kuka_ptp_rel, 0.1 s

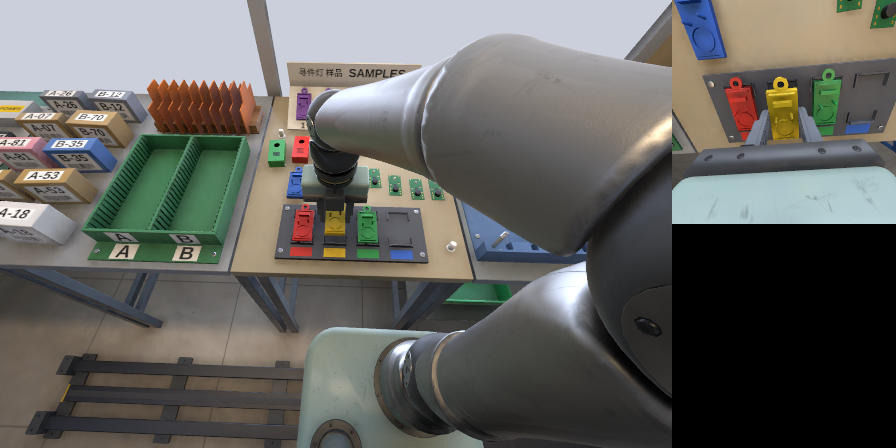R joints 8 -6 37 129 4 56 25, 318 169 52, 0 0 -100, 2 -100 0, 39. Torso joints 315. Camera 2 153 513, 54 3 -84, 5 -100 0

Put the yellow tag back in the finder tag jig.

PTP_REL {A1 -0.05, A2 0.62, A3 0.18, A4 0.52, A5 -0.37, A6 -1.02, A7 0.41}
GRIP(35.2)
